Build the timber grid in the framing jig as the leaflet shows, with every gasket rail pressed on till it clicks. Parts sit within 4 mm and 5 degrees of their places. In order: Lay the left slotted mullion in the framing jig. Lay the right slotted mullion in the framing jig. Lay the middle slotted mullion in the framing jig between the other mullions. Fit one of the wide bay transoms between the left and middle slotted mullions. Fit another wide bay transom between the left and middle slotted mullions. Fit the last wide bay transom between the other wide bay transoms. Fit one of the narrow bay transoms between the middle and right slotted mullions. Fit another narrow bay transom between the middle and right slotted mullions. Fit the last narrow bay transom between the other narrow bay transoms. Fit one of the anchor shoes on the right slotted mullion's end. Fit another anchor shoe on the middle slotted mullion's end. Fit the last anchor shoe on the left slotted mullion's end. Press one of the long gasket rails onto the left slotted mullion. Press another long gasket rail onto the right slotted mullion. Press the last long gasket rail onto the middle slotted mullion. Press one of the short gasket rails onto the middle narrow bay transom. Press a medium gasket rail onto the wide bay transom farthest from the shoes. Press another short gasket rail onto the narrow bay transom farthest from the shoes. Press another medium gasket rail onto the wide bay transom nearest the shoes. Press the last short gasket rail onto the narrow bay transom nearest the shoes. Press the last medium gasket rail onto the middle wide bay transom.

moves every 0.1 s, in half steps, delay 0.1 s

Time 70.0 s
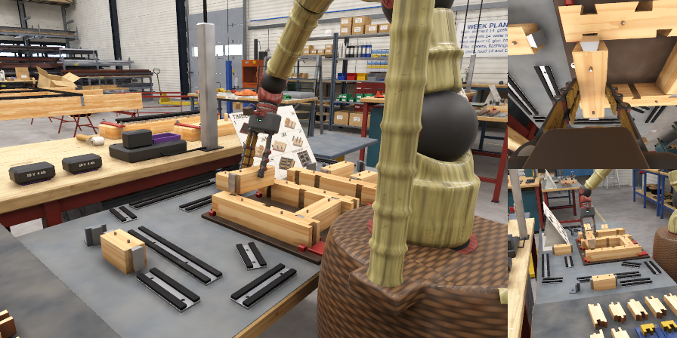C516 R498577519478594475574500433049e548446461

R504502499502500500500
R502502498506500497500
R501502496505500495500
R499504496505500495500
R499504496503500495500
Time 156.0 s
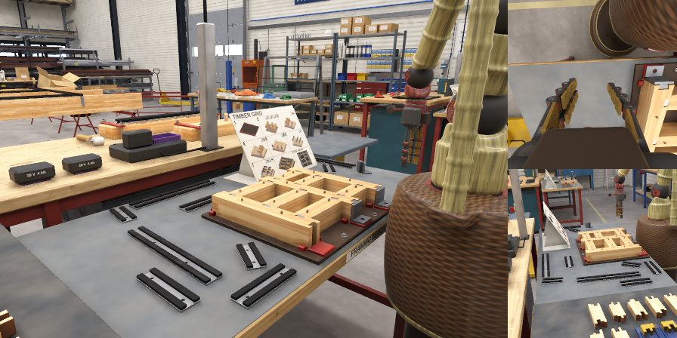C516 R631577549499600500433500425061e632427483

hold
hold
hold
hold
hold
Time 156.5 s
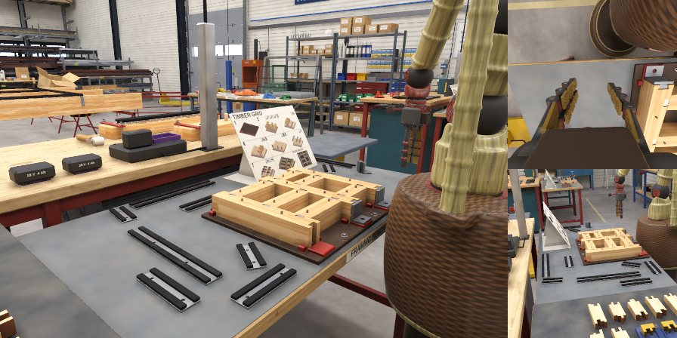C516 R631577549499600500433500425061e632427483

R499482504500500500506
R497468517500498500500
R493464544500492500500
R489470567500484500500
R486480585500474500500
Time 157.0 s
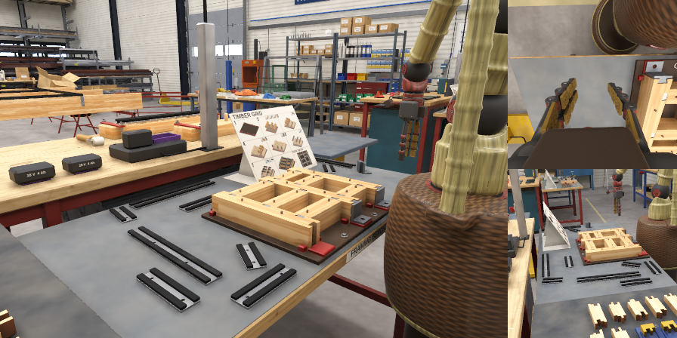C516 R629572555499600500436500423066e632426483

R485486592500468500500
R485492592500464500500
R485494592502464500500
R485496592502464502500
R485496592502464502500
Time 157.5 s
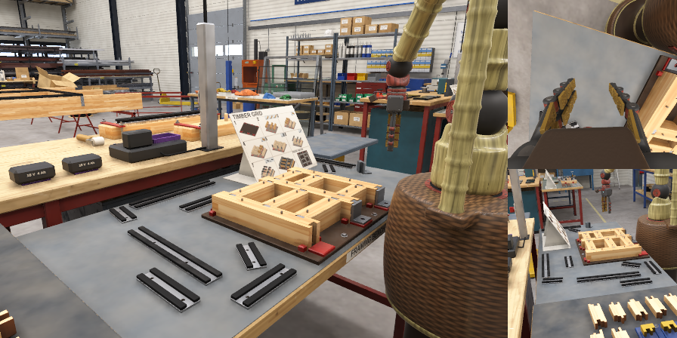C516 R625570580500600500462500407067e630430501

R485498590502464502500
R485498592504464499500
R485504590502464500500
R484512588502466500500
R484526584502466502500
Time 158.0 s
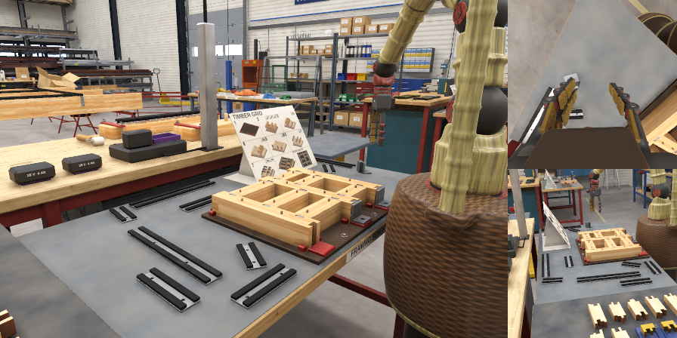C516 R621571605500600499495499400067e628437519

R486540577502468502500
R489554559502478500500
R494564536504488499500
R496554513
R498534500
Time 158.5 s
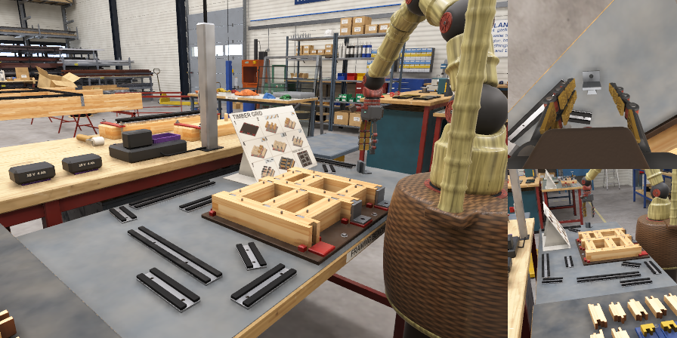C516 R618584621500600499516499401067e626450537

R499512496
hold
hold
R500498498
R500502498
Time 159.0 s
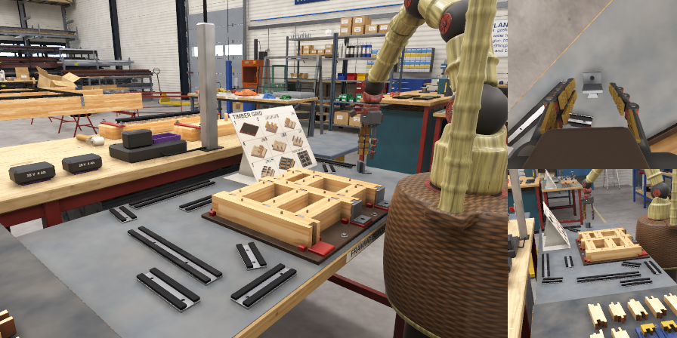C516 R618588621500600501515501401067e626453539

R499518496
R499540496
R499558496
R498562498500498500500
R499552496
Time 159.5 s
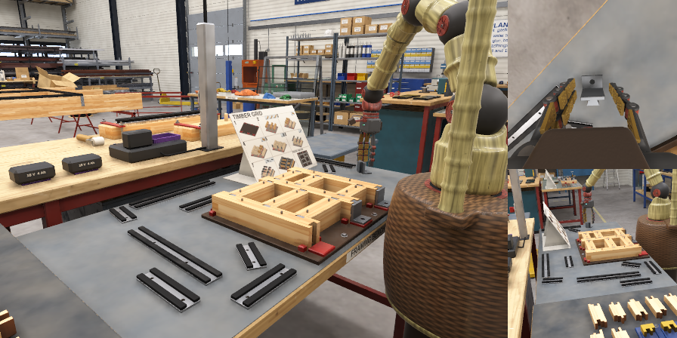C516 R618597621500600500515500401067e626457542

R500538498
R499518496
hold
hold
R500496498502500500470
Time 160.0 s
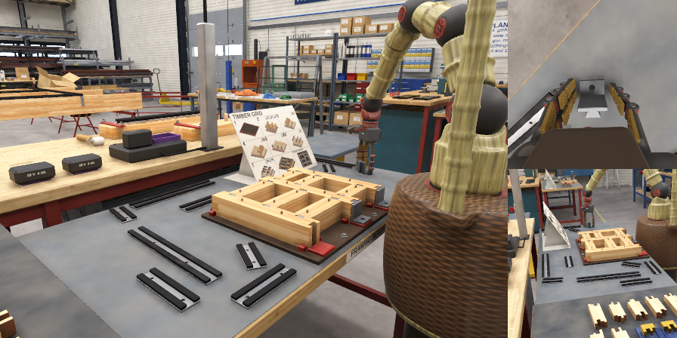C516 R618605621500600500516500401067e625462546

hold
R500496498500500500500
hold
hold
hold
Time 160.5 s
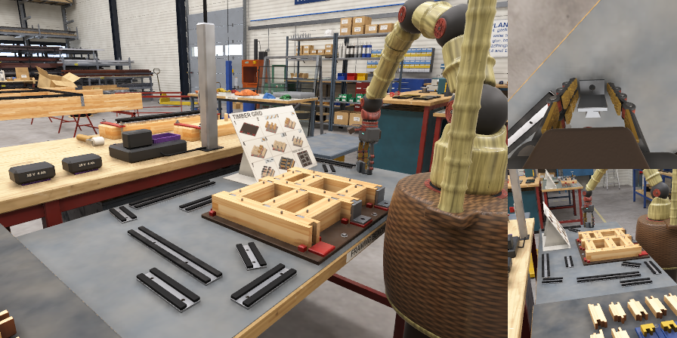C516 R618605621500600501516501401056e625462546

hold
hold
hold
hold
hold
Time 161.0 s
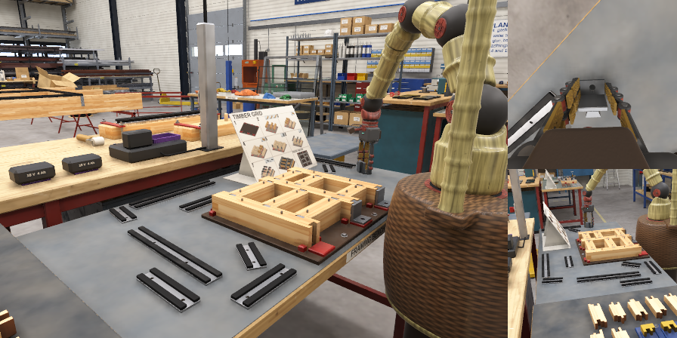C516 R618605621500600500516501401049e625462546

hold
R500476498
R499452496
R496418490502492500500
R492400477500484500500
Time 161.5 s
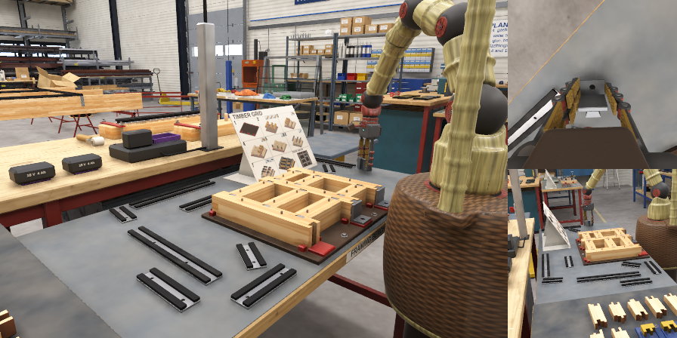C516 R618599621500600501516501401049e625459544

R484400462500468500500
R478416451498454500500
R477440445498448500500
R477456447498448500500
R475470445498446500500
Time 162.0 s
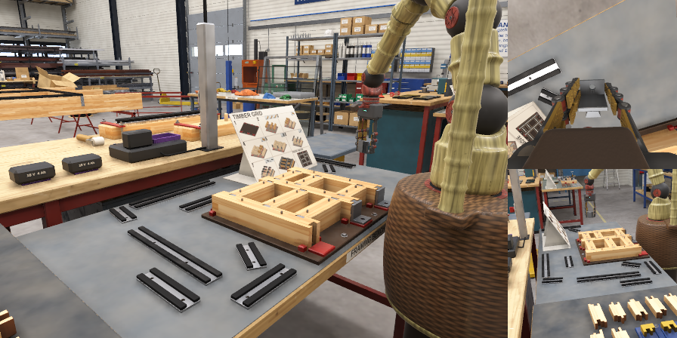C516 R613579610500600501550501413049e624445529

R474476443498446500500
R476484441500446500500
R474488441500446500500
R474490441498446500500
R474492441498448500500
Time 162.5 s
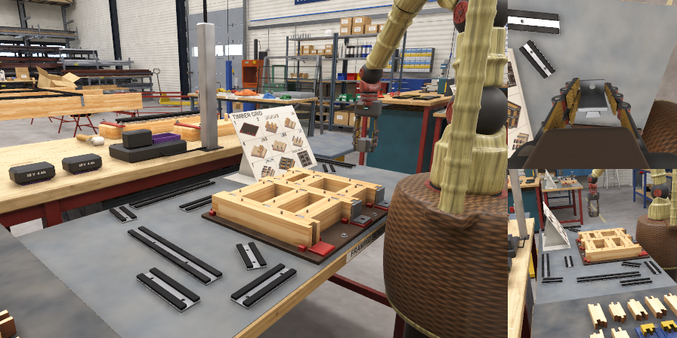C516 R607575595500600501585501448049e622438518

R476494441498448500500
R476496441500446500500
R474494441500446500500
R474494441498448500500
R476494443498448500500
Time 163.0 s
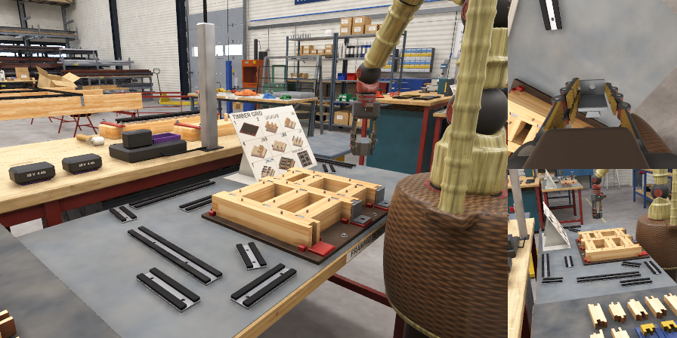C516 R600575580500600502600500494049e621433508

R476496443498446500500
R476496441498446500500
R476494441498448500500
R476494441498448500500
R476494443500446502500
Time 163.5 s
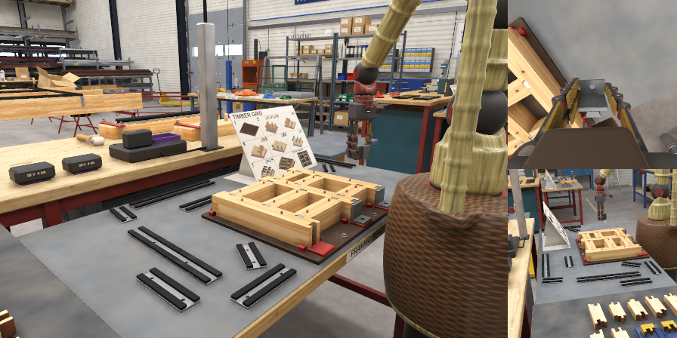C516 R593575565500600501591499542049e620430498

R476496441498446502500
R476496443498448500500
R476496443498448500500
R476496443500446500500
R476494443500446500500
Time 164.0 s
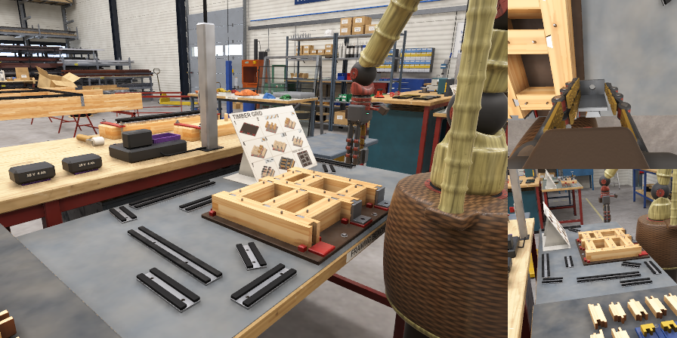C516 R587575550500600501560499580049e619428489

R476494443498448500500
R476494443498448500500
R478496443498446500500
R478496443498446500500
R478496443498448500500
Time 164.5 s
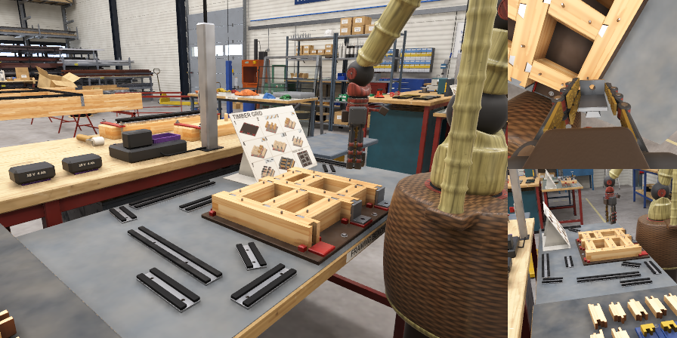C516 R580575535500600501515499599049e620426481

R477494445498448500500
R478496443498446500500
R476496443498446502500
R478496443498446502500
R479494445498448500500
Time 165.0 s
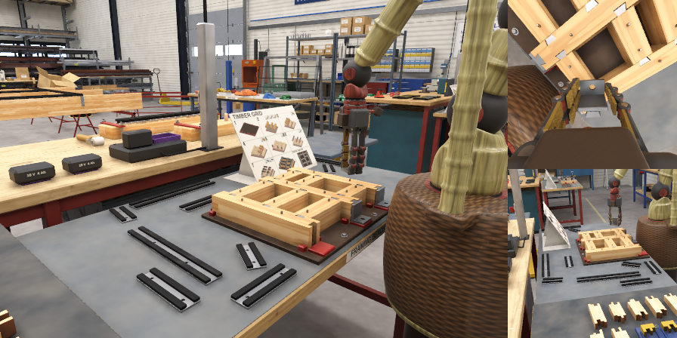C516 R573575520500600501467499594049e622425474

R477494445498448500500
R476496443498446500500
R478496443500446500500
R478496443500448500500
R476494443498448500500
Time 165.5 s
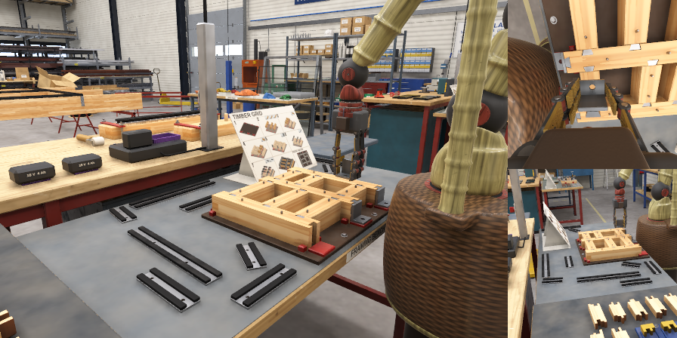C516 R567575505500600502426499567049e623425470

R476494443498446500500
R477496445498446500500
R479496445498448502500
R476496443498448502500
R476494443498446500500
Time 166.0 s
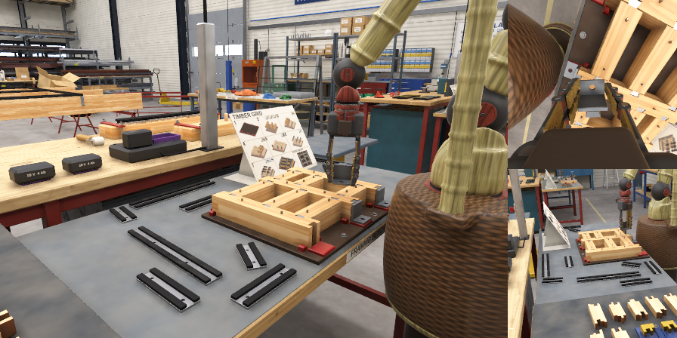C516 R560575491500600501403499525049e623425468

R476494443498446500500
R476494443498448500500
R476496443498448500500
R476496443498446500500
R476496443498446500500
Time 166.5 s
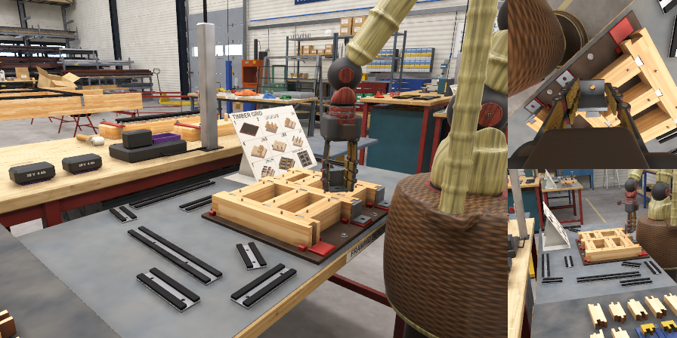C516 R554575475500600501403500476049e620425466

R476494441498448500500
R473496438498448500500
R467500426498448500500
R462504415498452500500
R461514411498468502500
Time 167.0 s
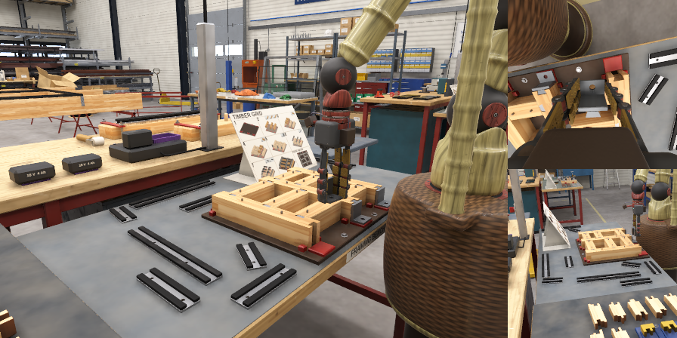C516 R546576458500600501426501433049e614426463

R466522420498484502500
R482516450
R495502483496498501500
R502494500
hold
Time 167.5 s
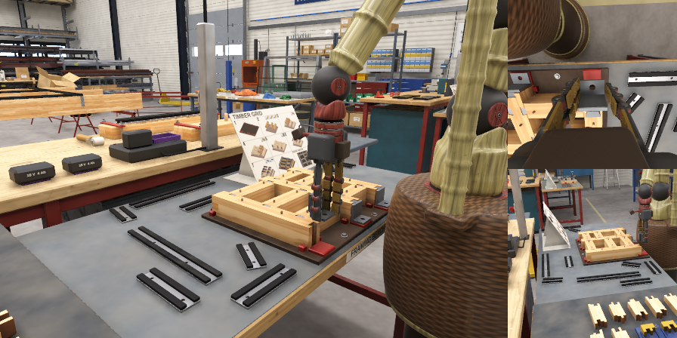C516 R540580445500600500434500424049e604429458

hold
hold
R500510498
R499522496
R502518498
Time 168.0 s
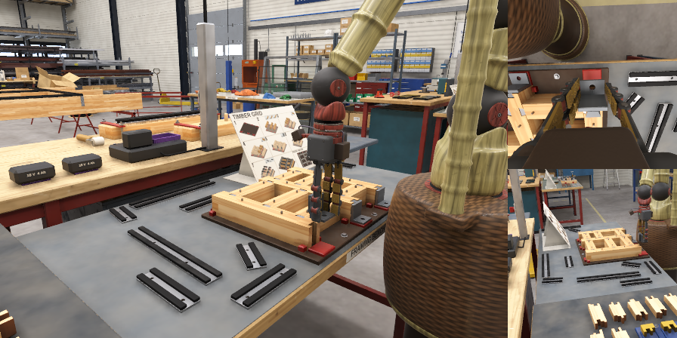C516 R540581445500600500434500425049e603429458

hold
hold
hold
R504496499
hold
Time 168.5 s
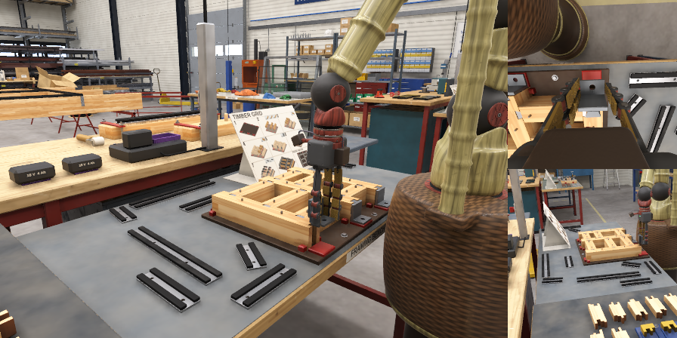C516 R540583444500600500434500425049e601430458

hold
R504496501
hold
hold
hold
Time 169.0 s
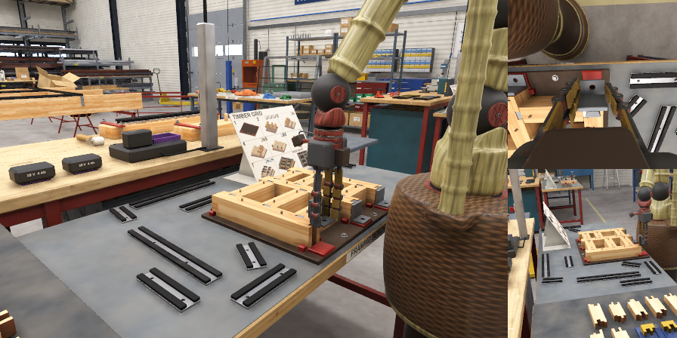C516 R540584445500600500434500425049e601430458

hold
R504500497500502502500
R504506497
R506508499
R504506499
R502506500
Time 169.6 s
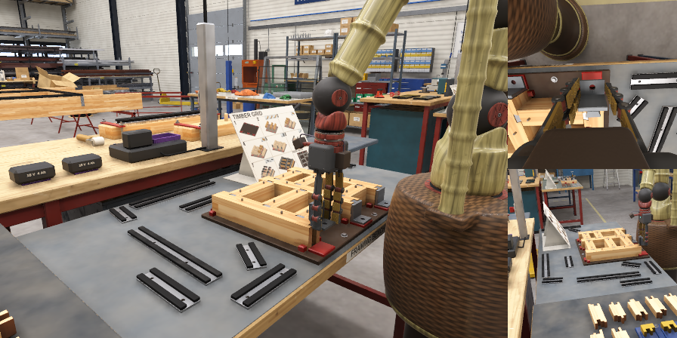C516 R540586444499600500433500425049e600431457

R502506500
R502506500
R502504500
R502506500
R502506502
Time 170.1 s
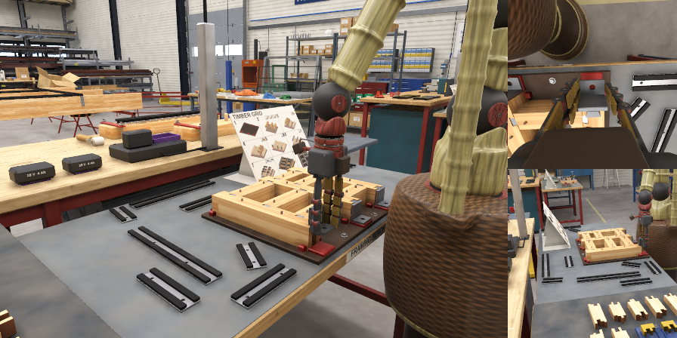C516 R540588444499600500433499425049e598432457

R502504502
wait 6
R502494500
hold
hold
R504496499
R504506499
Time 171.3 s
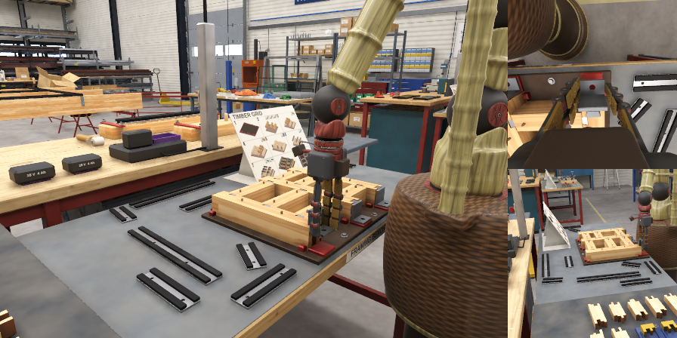C516 R540590445499600500433499425049e596433457

R502516500
R502524500
R500526500
R502524502
R502520502
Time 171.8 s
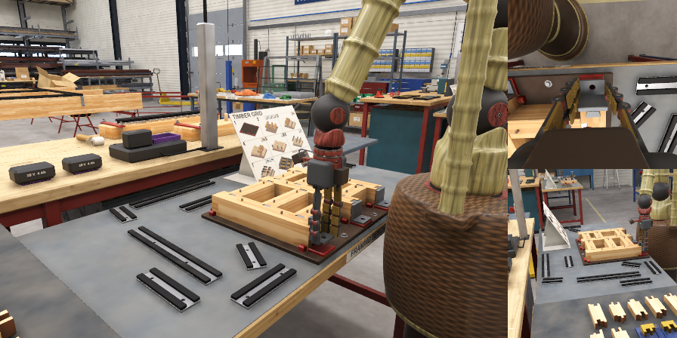C516 R540595445500600500434500425049e592436456

R504512499
R502510500500500502512
hold
hold
R504496499500500500500
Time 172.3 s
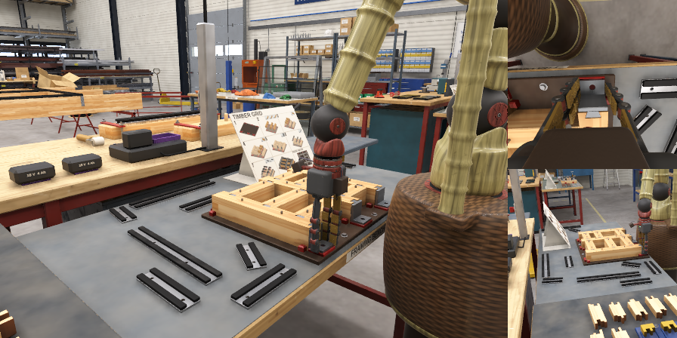C516 R540600445499600500434499425049e588438455

hold
hold
R502498500
hold
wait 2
R504478499
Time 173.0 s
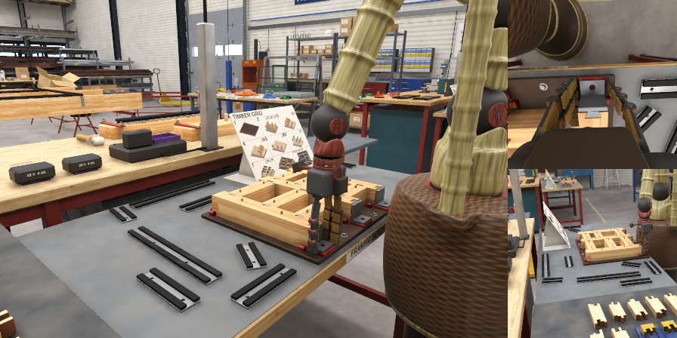C516 R540600445499600500434499425061e588438455

R504456499
R502428500
R496412501
R465418500
R433438501
